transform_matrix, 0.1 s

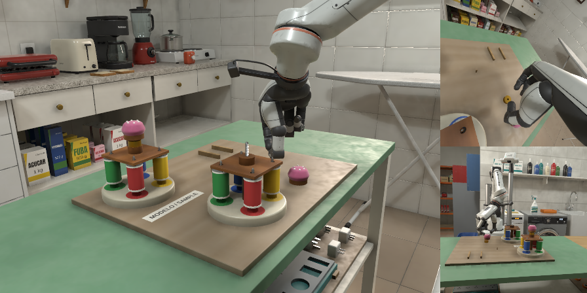R 543 -74 63, -2 2 -100, 60 -80 -2, 22, tips 24 36 155, 24 98 157, 9 62 105, -14 57 94, -30 55 84. Camera 157 641 339, 57 -76 -30, -81 -59 -2
matrix: 0.798 0.602 -0.017 0.543 0.602 -0.798 0.016 -0.074 -0.004 -0.023 -1.000 0.063; gripper: 0.022; thumb: 0.024 0.036 0.155; index: 0.024 0.098 0.157; middle: 0.009 0.062 0.105; ring: -0.014 0.057 0.094; little: -0.030 0.055 0.084

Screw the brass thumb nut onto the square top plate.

matrix: 0.793 0.609 -0.011 0.544 0.610 -0.793 0.005 -0.078 -0.006 -0.011 -1.000 0.048; thumb: 0.023 0.036 0.155; index: 0.024 0.097 0.157; middle: 0.008 0.062 0.105
